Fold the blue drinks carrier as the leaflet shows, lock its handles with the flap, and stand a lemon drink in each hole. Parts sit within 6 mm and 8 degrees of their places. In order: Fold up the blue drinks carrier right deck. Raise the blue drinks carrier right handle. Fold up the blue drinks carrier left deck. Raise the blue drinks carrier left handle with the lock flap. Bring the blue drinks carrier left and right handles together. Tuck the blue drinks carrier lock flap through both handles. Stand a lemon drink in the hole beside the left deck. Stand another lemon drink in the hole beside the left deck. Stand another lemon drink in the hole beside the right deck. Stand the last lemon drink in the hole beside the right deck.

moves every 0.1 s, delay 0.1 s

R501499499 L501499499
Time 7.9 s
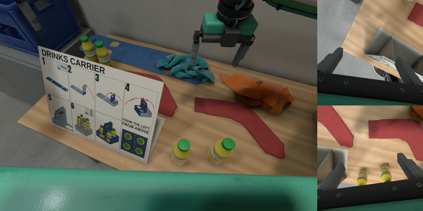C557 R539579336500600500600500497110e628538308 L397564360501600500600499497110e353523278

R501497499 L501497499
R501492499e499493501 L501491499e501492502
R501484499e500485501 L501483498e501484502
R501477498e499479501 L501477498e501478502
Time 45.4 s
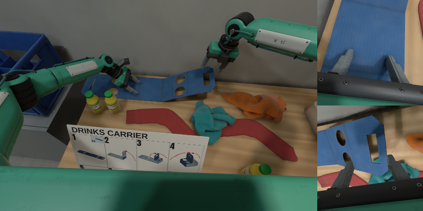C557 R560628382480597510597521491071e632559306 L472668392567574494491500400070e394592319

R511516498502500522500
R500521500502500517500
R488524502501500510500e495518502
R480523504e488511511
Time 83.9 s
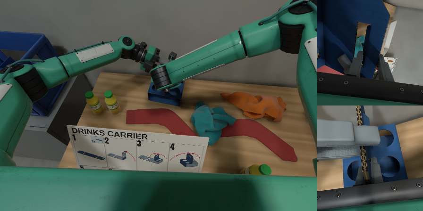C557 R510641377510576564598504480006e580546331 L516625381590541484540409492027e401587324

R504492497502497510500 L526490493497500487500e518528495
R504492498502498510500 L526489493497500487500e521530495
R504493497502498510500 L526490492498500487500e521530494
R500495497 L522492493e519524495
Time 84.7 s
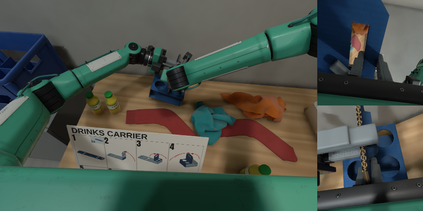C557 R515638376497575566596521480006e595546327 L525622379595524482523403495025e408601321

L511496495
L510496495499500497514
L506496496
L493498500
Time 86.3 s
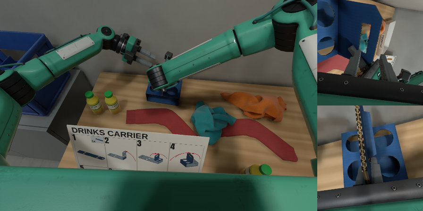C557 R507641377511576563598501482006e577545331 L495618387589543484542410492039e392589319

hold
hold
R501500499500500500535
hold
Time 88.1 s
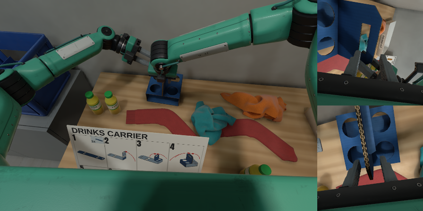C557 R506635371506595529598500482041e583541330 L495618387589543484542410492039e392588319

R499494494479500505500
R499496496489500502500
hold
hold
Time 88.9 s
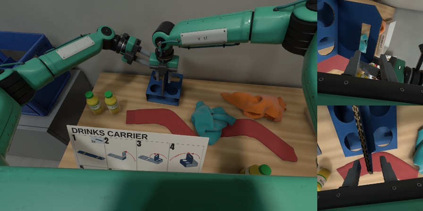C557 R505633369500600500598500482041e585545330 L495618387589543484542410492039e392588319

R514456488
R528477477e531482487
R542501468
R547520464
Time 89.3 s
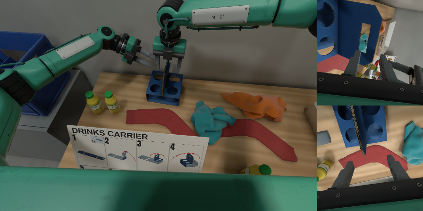C557 R511613364500600501598500482070e594535326 L495618387589543484542409492039e392588319

R546529465
R544533465
R542533465500501500500
R542533465e536514479
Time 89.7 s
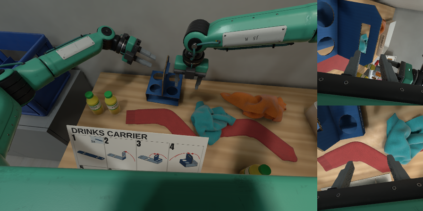C557 R530624350500600500598500482070e613538318 L495618387589543484542410492039e392588319

R543534466e535514477
R543533466e534515475
R539531468
R525519479
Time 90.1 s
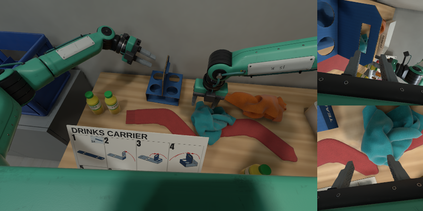C557 R548638336500600501598501481070e629544308 L495618387589543484542410492039e392588319

hold
R500500499
hold
R499503499
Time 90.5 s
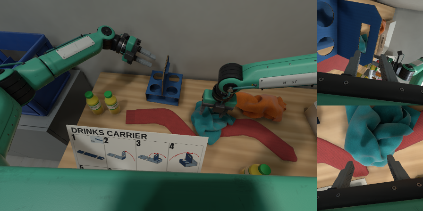C557 R554643331499600500598501481070e634547303 L495618387589543484542410492039e391588320

R500519499
R501538499
R500546499
R500544500e488524511 Le503501501
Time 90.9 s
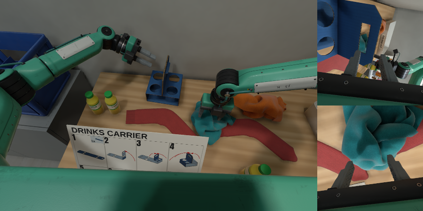C557 R554649331500600500598500481070e633551305 L495618387589543484542410492039e392588320

R500538499
R500529499 L500499498
R500516498
R500507498
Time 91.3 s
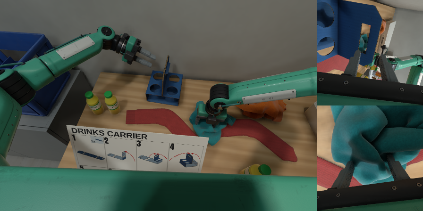C557 R554667331500600500598500481070e629560308 L495618387589543484542410492039e392588319

hold
hold
R500507498500500501490
R500507498500500501490
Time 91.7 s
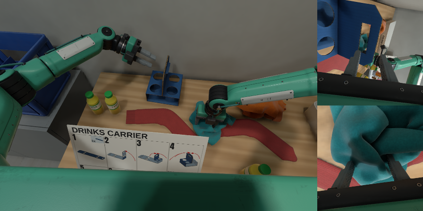C557 R554668332501600501598500481070e629561309 L495618387589543484542410492039e392588320

R500507498500500501490
R500506498499500502490
R499506498499500502490
R499506499500500502490
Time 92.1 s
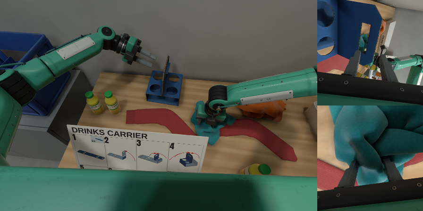C557 R555668332501600501598499481053e628561309 L495618387589543484542410492039e392588320

R499506499500500502490
R499506498500500502490
R499506498500500501490
R499507499500500501490
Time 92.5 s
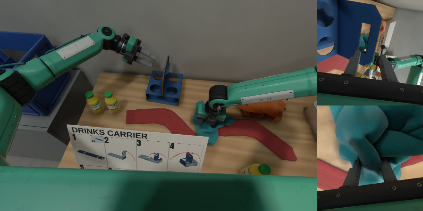C557 R555668332501600500598499481040e629561309 L495618387589543484542410492039e392588320

R499507499500500501490
R500506498500500502490
R500507498500500502490
R500507499500500501490
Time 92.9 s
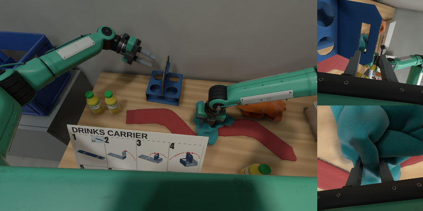C557 R555668332501600501598499481032e629561309 L495618387589543484542410492039e392588320

R500507499500500501490
R500507499500500501490
R500507499500500501490
R500507499499500501490
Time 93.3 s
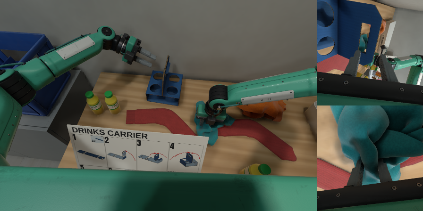C557 R555667332501600501598499481028e629561309 L495618387589543484542410492039e392588320

R500503499499500501490
R500485499500500501490
R500463499e508478493 Le502500501
R499448499500500501490e509471491
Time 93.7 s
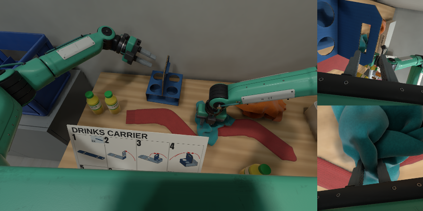C557 R554665331500600500598500481024e629559308 L495618387589543484542410492039e392588320

R499442498500500500490e511467489
R499442497500500500490e510469488
R500443499500500500490e508471488
R500444500500500500490e506474488
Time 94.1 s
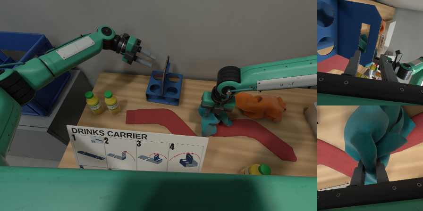C557 R554646331500600500598500481021e634546303 L495618387589543484542410492039e392588319

R500445503e504475489
R500452515e499479495
R501460530e494484502
R502476543e487492511
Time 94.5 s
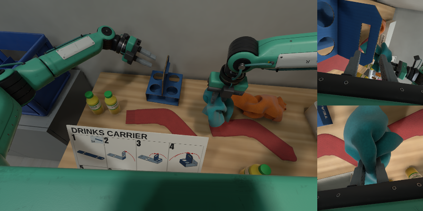C557 R554622332500600501598501481020e636535298 L495618387589543484542410492039e392588320

R503491551e483499517
R503499554e481504520
R503499554e479505521
R503499553e477506522
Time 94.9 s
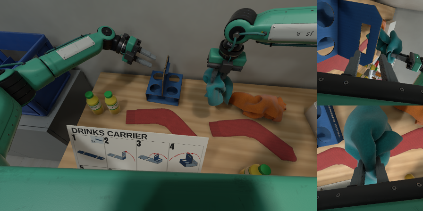C557 R555614351500600500598500481020e630534304 L495618387589543484542410492039e392588319

R503499550e477507521
R502499531
R501500511
hold
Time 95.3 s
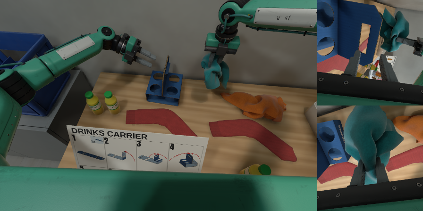C557 R557614374500600500598500481020e623536310 L495618387589543484542410492039e392588319

R501499498
hold
hold
hold
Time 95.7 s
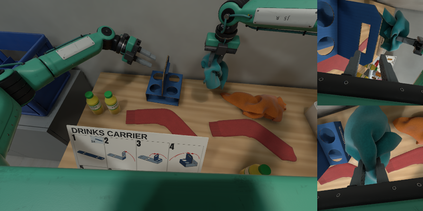C557 R557614374500600501598500481020e623536311 L495618387589543484542410492039e391588319

hold
hold
hold
hold
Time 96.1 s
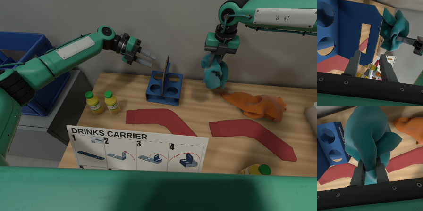C557 R557615374500600501598500481020e623536311 L495618387589543484542410492039e392588319

hold
hold
hold
hold
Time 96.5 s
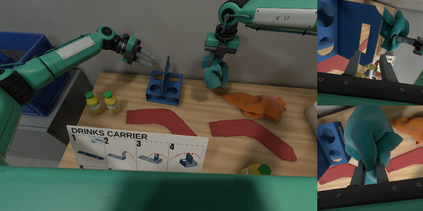C557 R557615374500600501598500481020e623536311 L495618387589543484542410492039e392588319

hold
hold
hold
hold
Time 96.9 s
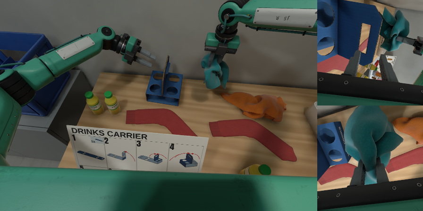C557 R557615374500600501598500481020e623536311 L495618387589543484542410492039e392588319

hold
hold
hold
hold
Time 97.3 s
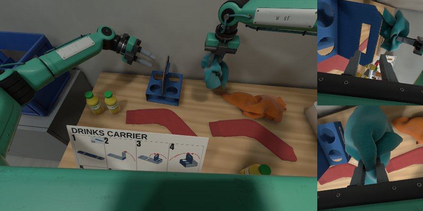C557 R557615374500600501598500481020e623536311 L495618387589543484542410492039e392588319

hold
hold
hold
hold
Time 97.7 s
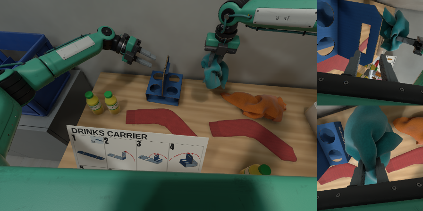C557 R557615374500600501598500481020e623536311 L495618387589543484542410492039e392588319

hold
hold
hold
hold
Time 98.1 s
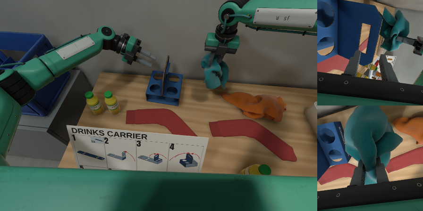C557 R557615374500600501598500481020e623536311 L495618387589543484542410492039e392588319

hold
hold
hold
R493519501
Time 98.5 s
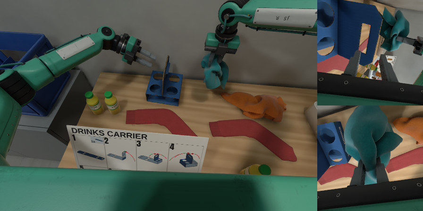C557 R557615374500600501598500481020e623536311 L495618387589543484542410492039e392588319

R487540502
R484551503
R484550504e480524517
R487548502
